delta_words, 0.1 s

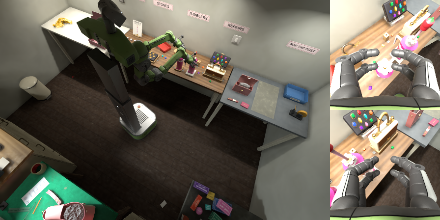R 332 1121 1151, 69 71 16, 22 1 -98, 25, tips 19 -21 146, 18 21 146, -18 21 146, -18 -21 147. L 220 1086 1351, 68 71 21, 30 0 -95, 23, tips 18 20 131, 18 -19 131, -18 -23 131, -18 23 132. Base. Camera 2202, 1 88 47, 100 -1 0

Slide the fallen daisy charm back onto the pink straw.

R right 0 tipaway 0 open 1t500500500i500500500m500500500r500500500 L right 0 tipaway 0 close 1t500500500i500500500m500530480r500470481 B500500500
